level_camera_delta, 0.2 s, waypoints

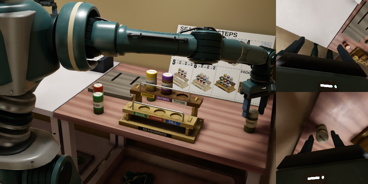R 416 548 945, 0 100 0, -93 1 -37, 58. L -397 327 1284, 0 100 0, 99 0 -16, 110. Base. Camera 1446, 1 45 89, 100 -2 0

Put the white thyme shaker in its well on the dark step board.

R500508501500500500500 L500500500 B499500500
